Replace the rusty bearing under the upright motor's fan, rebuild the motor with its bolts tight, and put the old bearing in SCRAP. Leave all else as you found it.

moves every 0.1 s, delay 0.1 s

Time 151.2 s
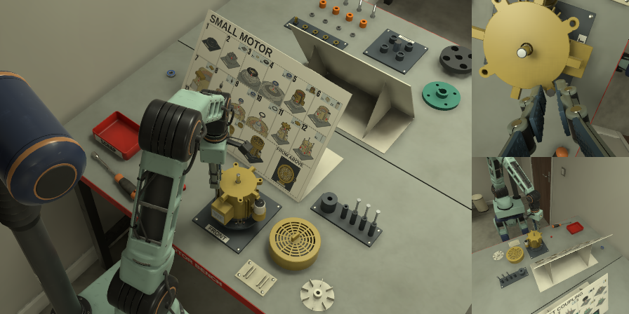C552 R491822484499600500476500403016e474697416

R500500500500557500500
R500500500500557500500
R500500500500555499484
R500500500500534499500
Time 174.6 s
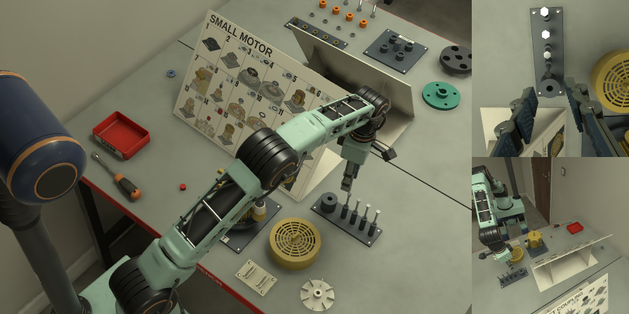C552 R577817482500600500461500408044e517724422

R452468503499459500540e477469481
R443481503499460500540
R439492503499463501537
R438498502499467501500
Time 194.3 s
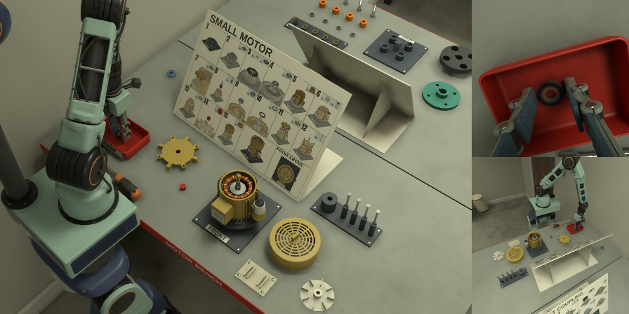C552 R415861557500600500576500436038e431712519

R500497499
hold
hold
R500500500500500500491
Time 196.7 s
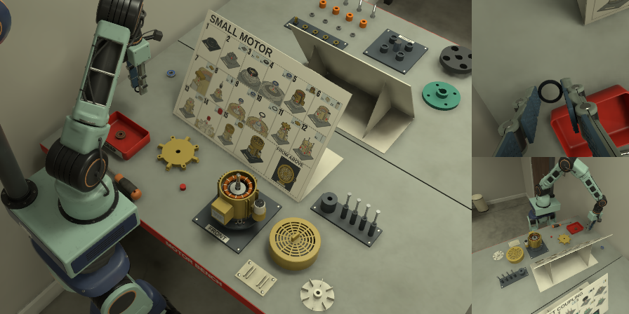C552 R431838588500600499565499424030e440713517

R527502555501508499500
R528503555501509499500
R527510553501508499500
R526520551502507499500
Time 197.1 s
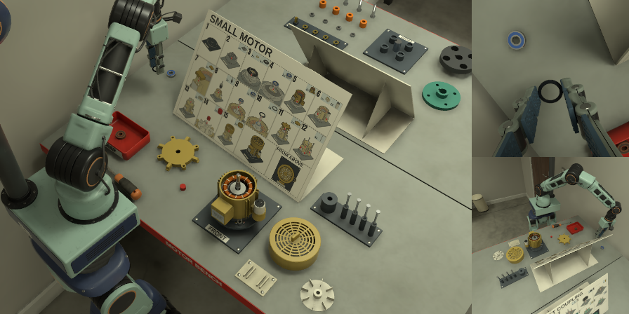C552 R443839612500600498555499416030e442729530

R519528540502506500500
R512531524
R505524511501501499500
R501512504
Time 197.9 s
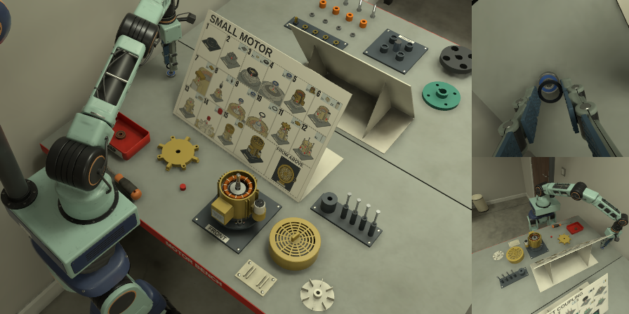C552 R450852626500600499549499413030e442753543

R499509501
R499513502
R498513502
R499512501
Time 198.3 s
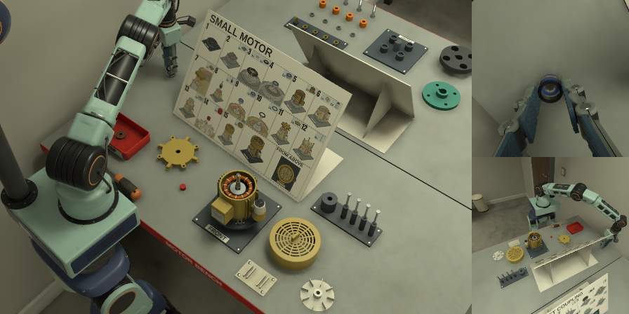C552 R450856626500600500549500413030e442755544

R500511500
R500508500
R500504500
hold
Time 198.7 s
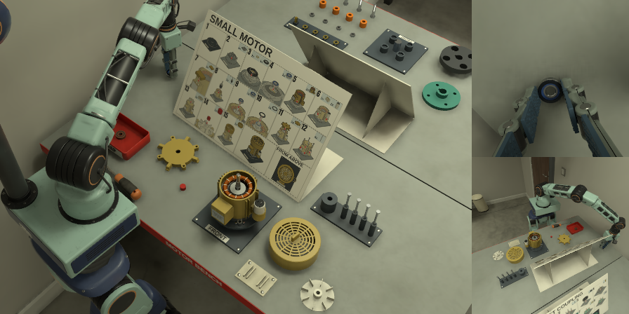C552 R450860626500600500549500413030e441757544

hold
R500500500500500500510
hold
hold
hold
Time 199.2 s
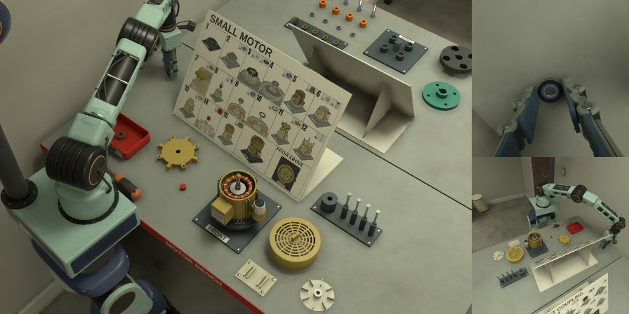C552 R450860626500600500549500413041e441758544

R500501500500489500500e505503499
R500501501500468500500
R501502500500452500500
R500501500500448500500
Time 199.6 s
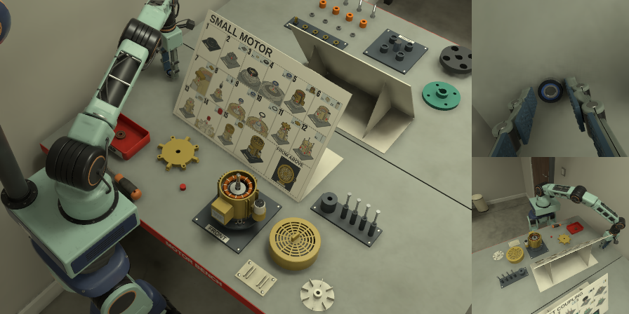C552 R450861626500600500567500425040e443759544

R500502499500448500500
R500502500500448500500
R500502500500447500500
R500501501500448500500
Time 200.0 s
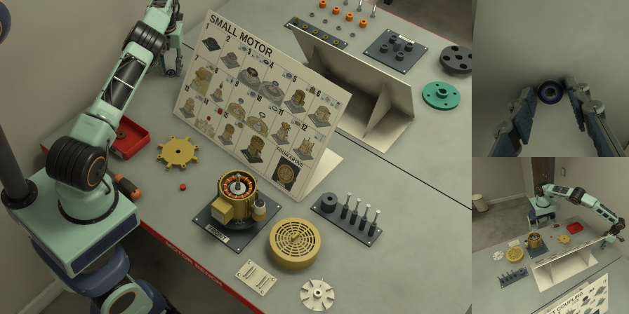C552 R450862626500600500600500504040e446761543

R500501500500459500460
R500501500500480500500
hold
hold
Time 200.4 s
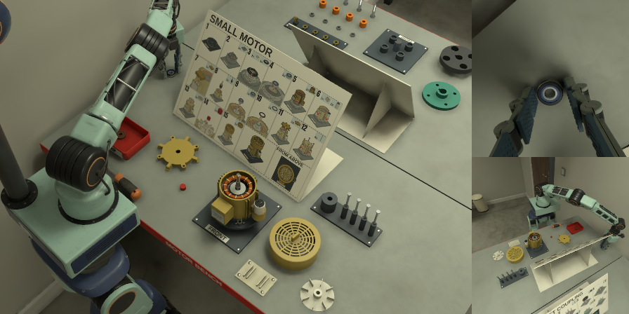C552 R450862626500600500587501549034e447762543

hold
hold
hold
hold
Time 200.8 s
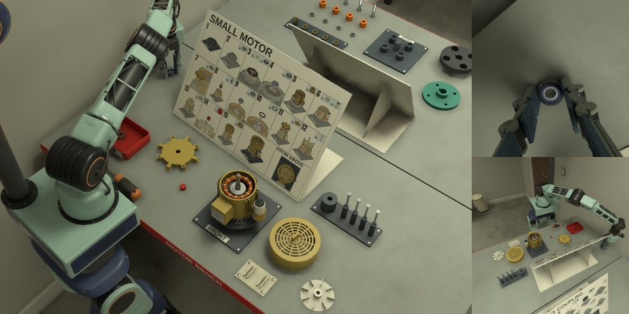C552 R450862626500600500587500548031e447762543

R500490500
R500479500
R500465500e502483495
R500455500e502480494
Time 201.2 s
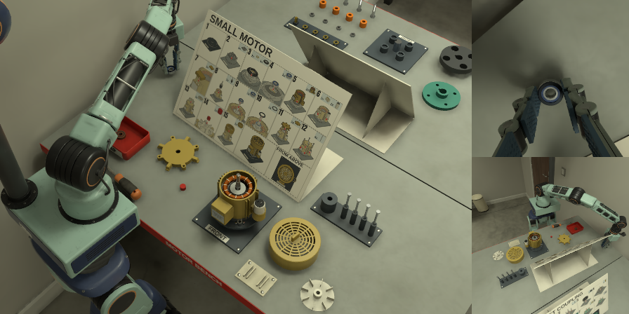C552 R450856626500600500588500548030e447759543

R500443500
R500437499
R500435495
R501437490
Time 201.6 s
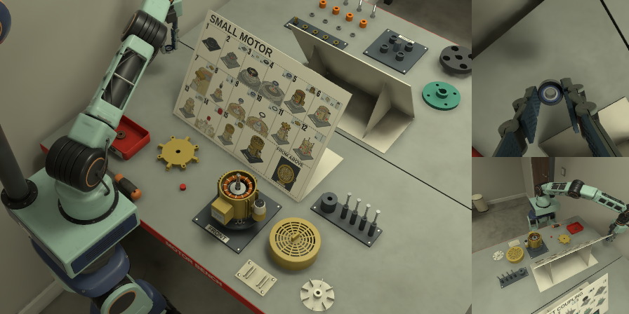C552 R450831626499600500588500548030e447748539

R504443476
R507450462
R510468448
R511483440e517454447
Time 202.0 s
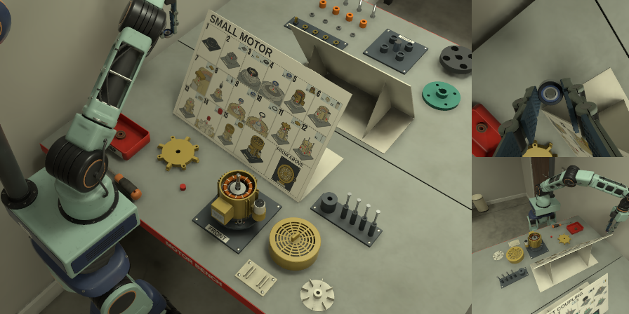C552 R452807614500600501588500548030e449730528

R512493435e513458444
R512498432e506462445
R511500433e499466447
R511501435e492471450
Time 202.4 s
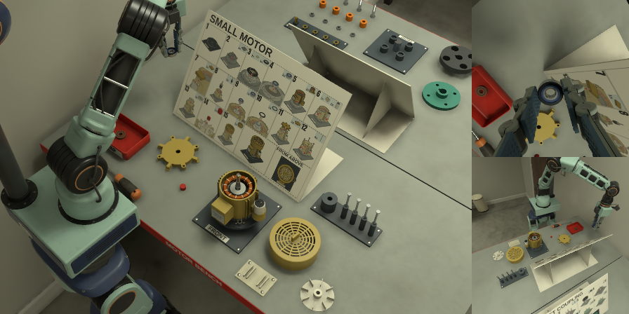C552 R457804587499600501588500548030e453710504

R509501445e489477459
R507501458
R504501478
R502501493
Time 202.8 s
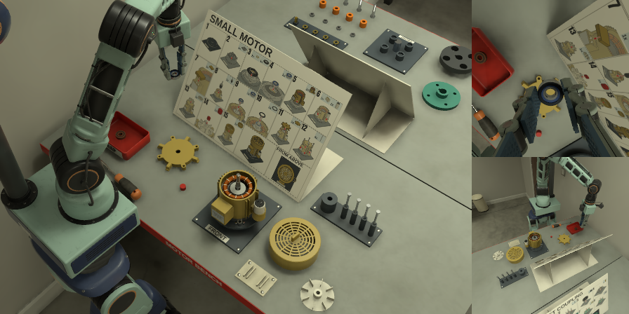C552 R461804565499600501588500548030e448699484

R500501500
hold
hold
B500498500
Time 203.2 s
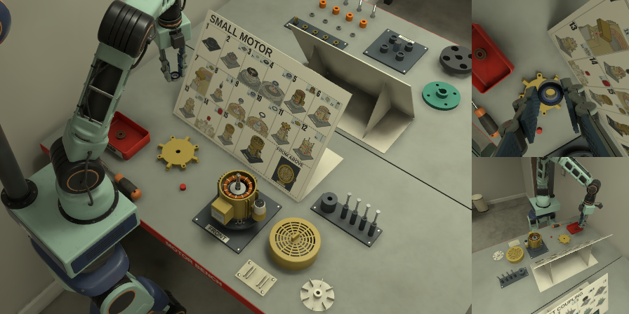C552 R461804565499600500588501548030e448699484

B499495500
B497491500
B495487500
B495484500
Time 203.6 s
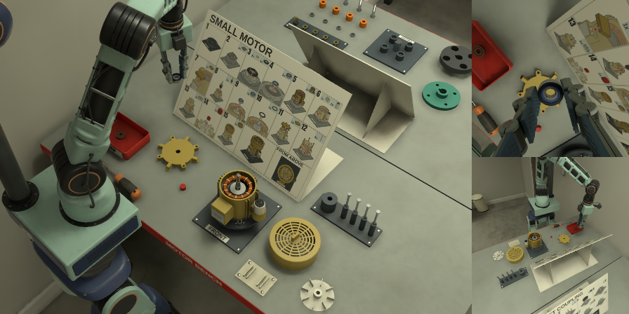C552 R462804563499600500588501548030e449699483

B494480500
B493477500
B492474500
B491472500
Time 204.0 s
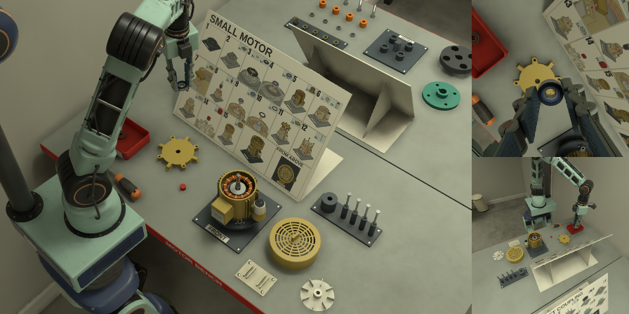C552 R467804553499600500588501548030e455699472

B490469500
B490467500
B489465500
B488464500
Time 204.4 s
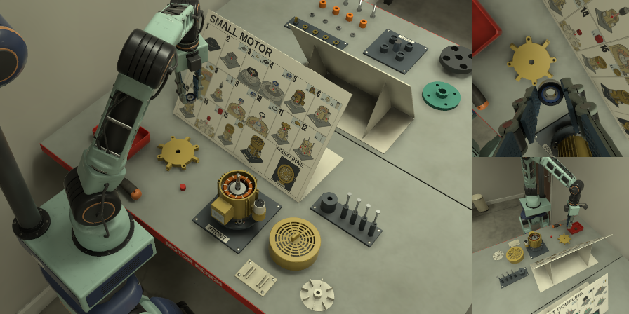C552 R474804542499600500588501548030e460699463

B488463500
B488461500
B488461500
B488461500
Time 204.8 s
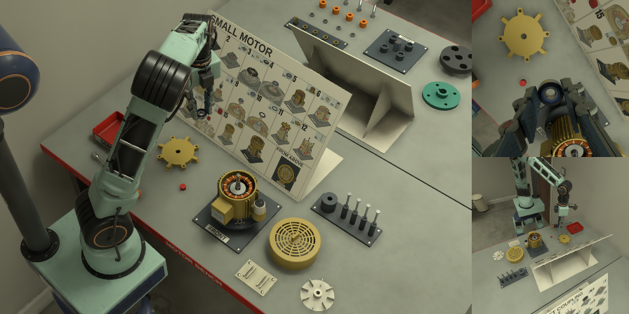C552 R482804527499600500588501548030e468699448

B488461500
B488462500
B488463499
B489465499
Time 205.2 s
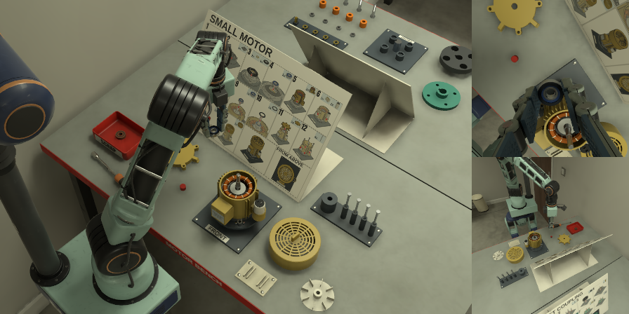C552 R490804511499600501588501548030e477699432

B490466500
B490468500
B491471500
B492474500
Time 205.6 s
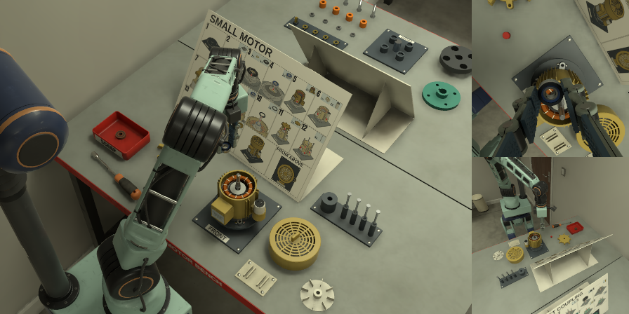C552 R498804498499600501588501548030e484699419

B493476500
B493480500
B494483500
B496486500
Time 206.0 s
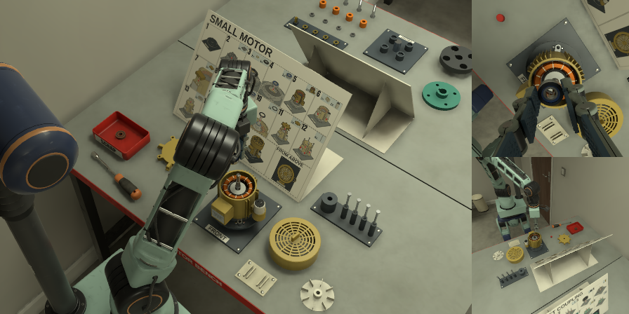C552 R503804489498600501588501548030e490699409

B497490500
B498494500
hold
hold
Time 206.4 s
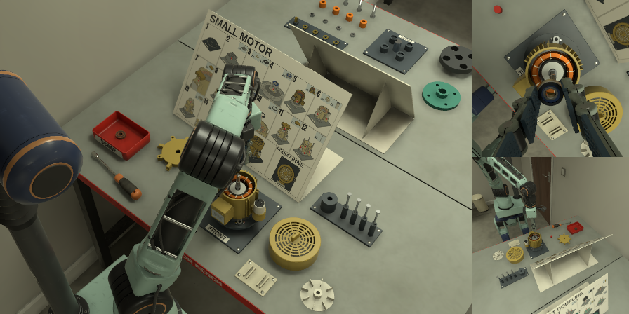C552 R504804486499600501588501548030e492699405

hold
hold
hold
R500507500
R501514500500499499500
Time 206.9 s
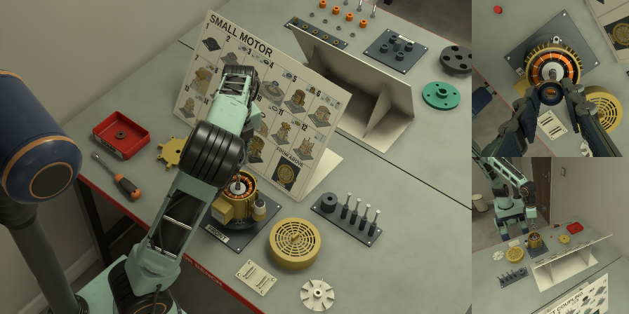C552 R504804486499600500588501548030e492699405

R502518500
R502516501
R500510500
hold
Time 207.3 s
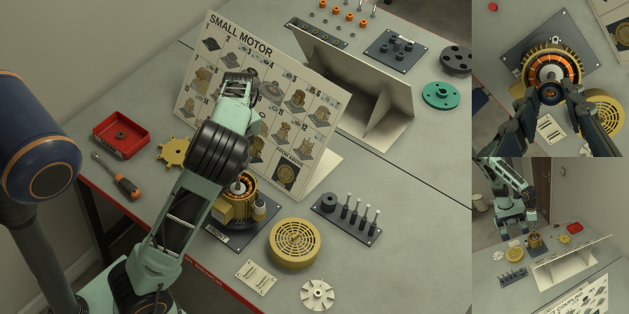C552 R505811486499600500587500549030e494701407

hold
hold
R502501499
R503503498
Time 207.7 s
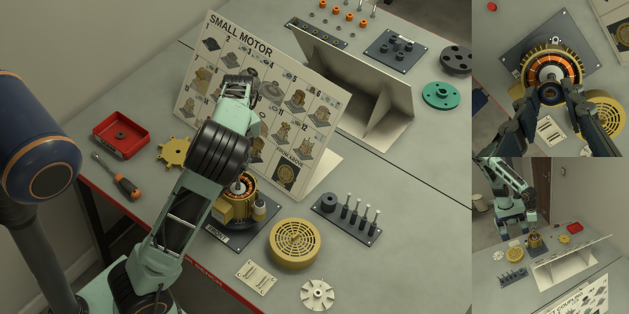C552 R505812486500600500587500549030e494701407

R502508499
R500512500
R499509501
R500503500
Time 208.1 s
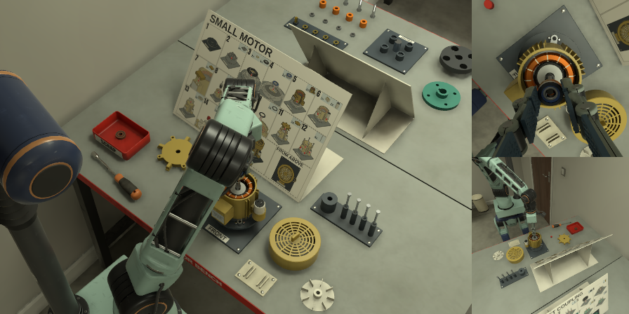C552 R506815485500600500587500549030e496702408

hold
hold
R500509500
R500517500
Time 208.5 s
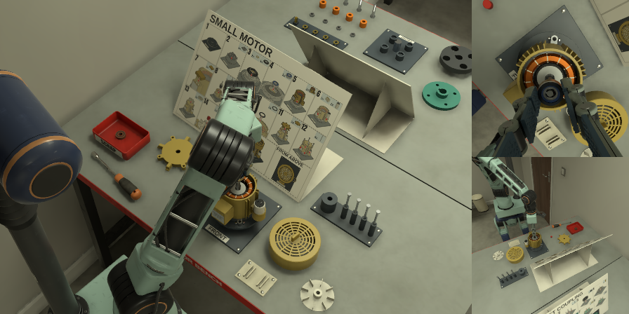C552 R506816485500600500587500549030e496702408

R500521500
R499520500
R500516500
R500511500
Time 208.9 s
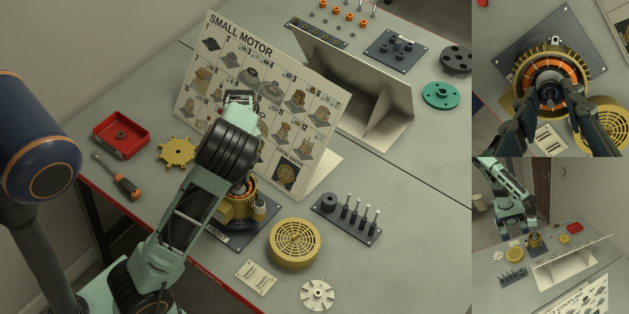C552 R506824485500600500587500549030e499705412

R500505500
hold
hold
R500502500
R500500500500500500511
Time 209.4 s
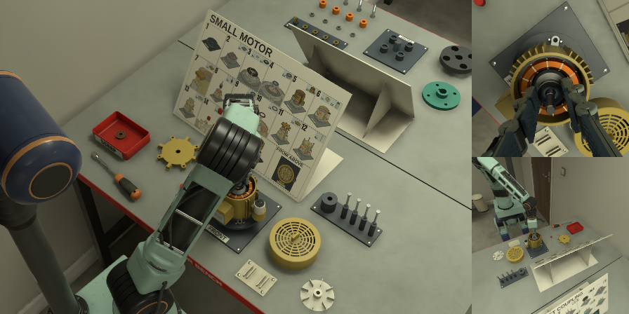C552 R506826485500600500587500549030e499706412

hold
hold
hold
R500498500
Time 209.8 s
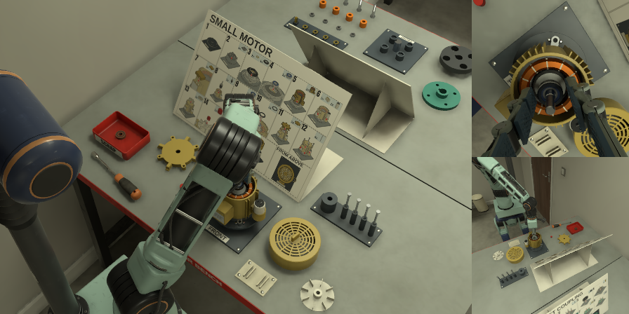C552 R506826485500600500587500549042e499705412

R500489500
R500478500
R500469500
R499465502499501500540
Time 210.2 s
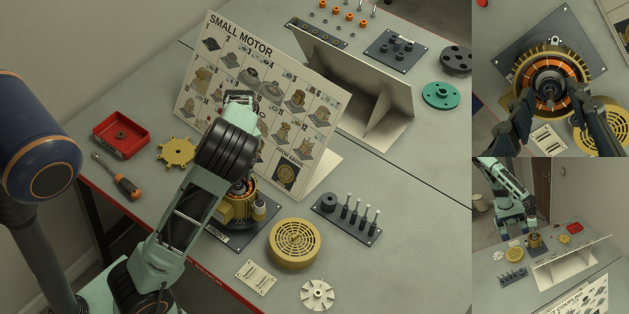C552 R506821485500600500587500549042e497704410

R488466514499506501540
R476470528500512501540
R468481540500515500540e495507525
R463490546500515500540
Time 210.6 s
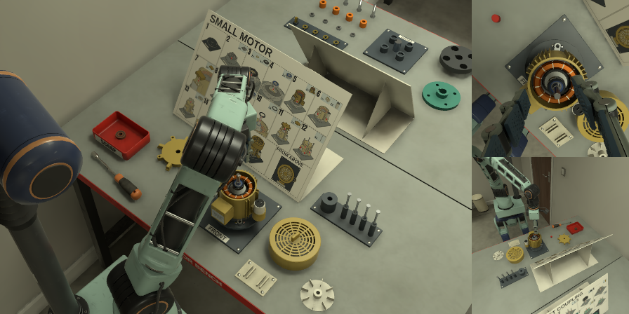C552 R501807491499600500591501541065e492701410

R460497548500514500538
R459500548500514500500
R459501548500513500500
R460503548501513500500
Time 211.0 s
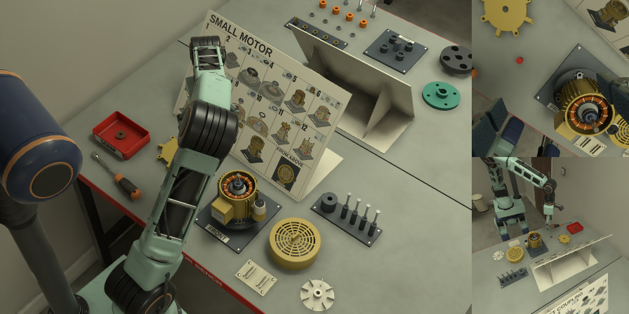C552 R484804511499600499598501520117e489708427

R462510545501513500500
R463519543501512500500
R470534536501509500500
R478546527502507500500e491531529
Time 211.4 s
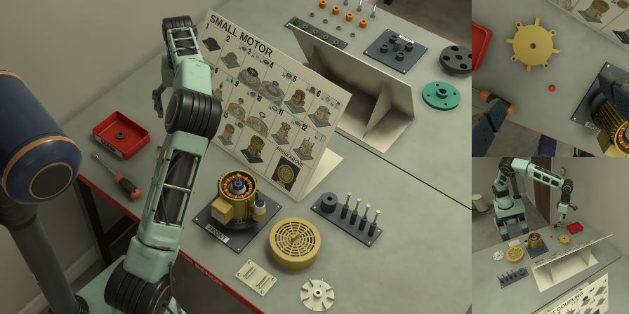C552 R467809530500600498600501501116e481720446

R487555516502505500500
R494559508
R499561503
R501560500
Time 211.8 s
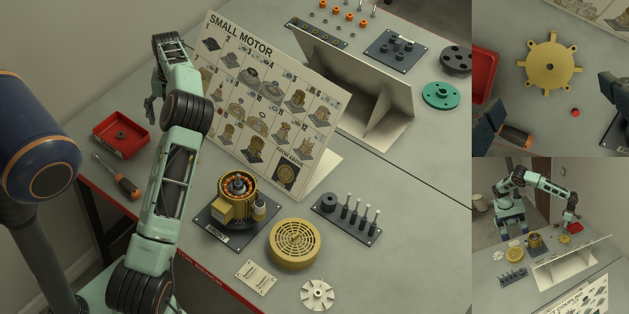C552 R460835539500600499600500493116e478736459

R501550499
R501539499
R500521500
R501506500
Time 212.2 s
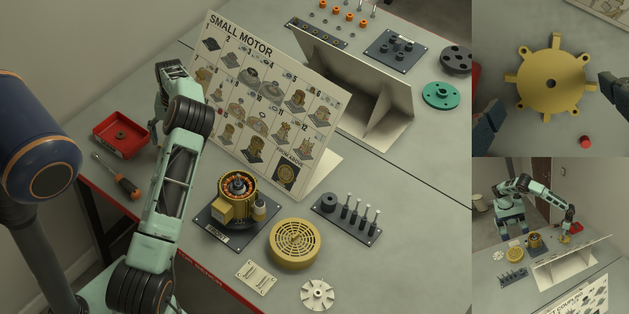C552 R460855538500600499600500493116e478743462

hold
hold
R500507500500501500500
R500514500500502500500
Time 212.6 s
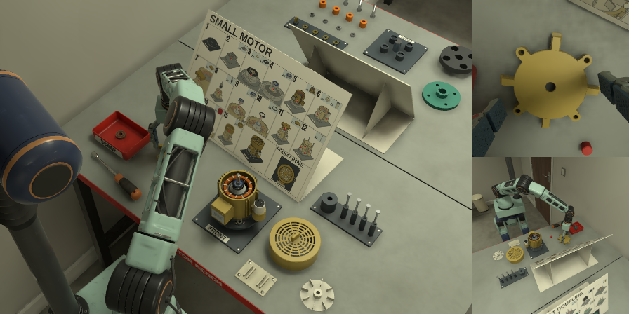C552 R460855538500600500600500493116e478743462

R500519500
R500517501500501500500e502512504
R500511500
hold
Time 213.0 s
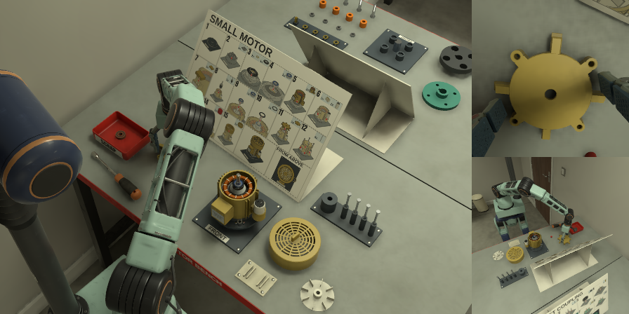C552 R460863538500600499600500491116e478748464

hold
R500499500500500500460
R501500500500500500460
R500500500500500500460
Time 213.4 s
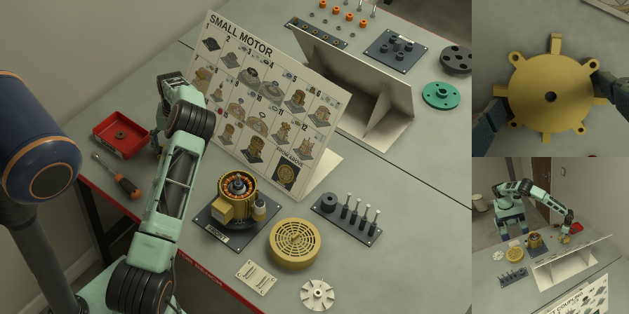C552 R461863538500600499600500491115e478748464

R500500500500500500460
R500500500500500499490
R500500500500500499490
R500500500500500500490
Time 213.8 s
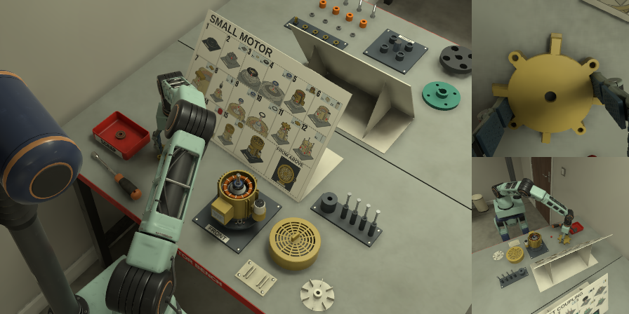C552 R461863538500600499600500491099e478748464

hold
hold
hold
hold
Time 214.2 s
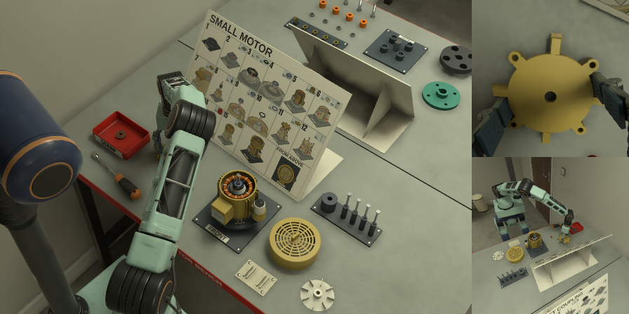C552 R461863538500600499600500491099e478748464

R500490500
R500479500
R500462501
R500450500
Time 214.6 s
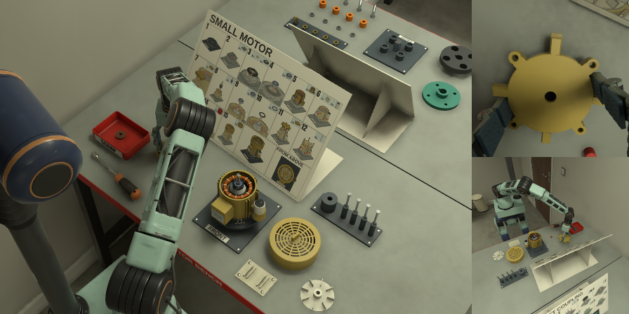C552 R461857538500600499600500491099e478745463

R500441500
R500436499
R502435497
R506438493499501500500e503475483
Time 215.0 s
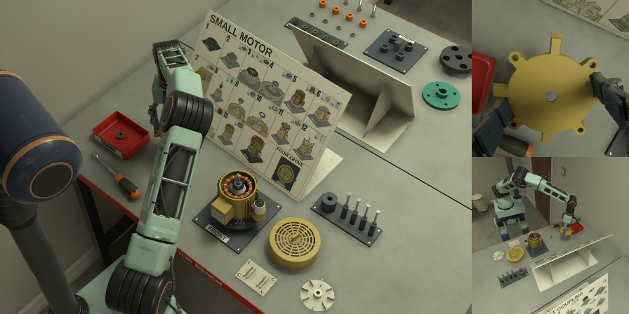C552 R461828538500600500600500491099e477730455

R515443484500502500500e509471476
R524450473500503500500
R532465461500504500500
R537480455499505500500
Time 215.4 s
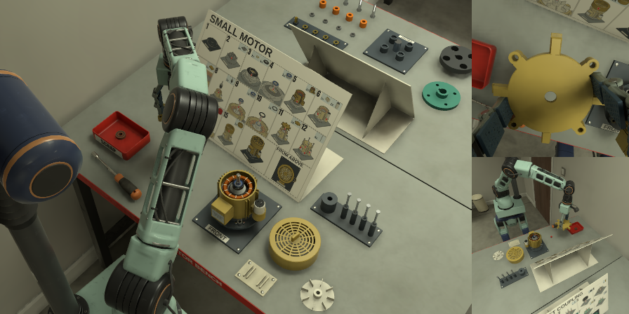C552 R468808530500600501599500488099e480720446

R540492452499506500500
R541497451499506500500
R542500450499506500500
R541501451499506500500
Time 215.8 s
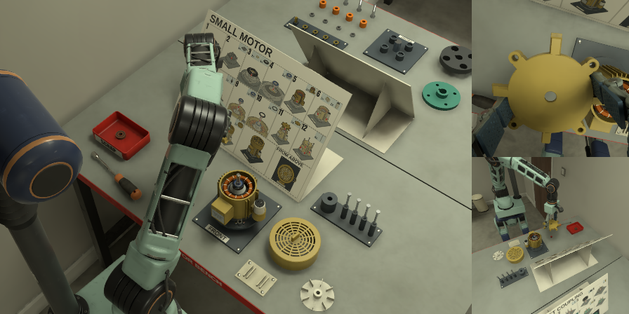C552 R487804507500600501598501478099e486704423

R541505451498507500500e505486465
R538509454498506500500
R529516465499505500500
R518520478500504500500
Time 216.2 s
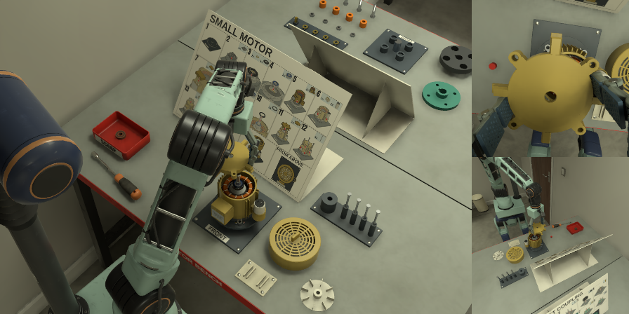C552 R502807489499600500596501471099e487699412

R509514490499503500500
R503504497
hold
hold
